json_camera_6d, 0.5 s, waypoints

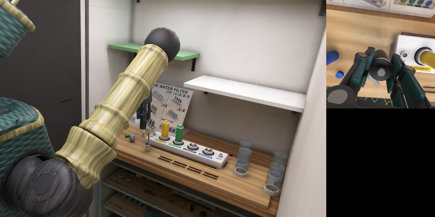R -105 40 1412, -2 91 41, 77 28 -57, 33. Base. Camera 1479, 9 -94 -33
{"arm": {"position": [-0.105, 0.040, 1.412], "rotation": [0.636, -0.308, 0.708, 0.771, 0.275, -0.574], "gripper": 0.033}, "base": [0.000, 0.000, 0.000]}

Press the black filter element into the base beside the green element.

{"arm": {"position": [-0.007, 0.022, 1.299], "rotation": [0.636, -0.305, 0.709, 0.771, 0.275, -0.574], "gripper": 0.024}, "base": [0.000, 0.000, 0.000]}
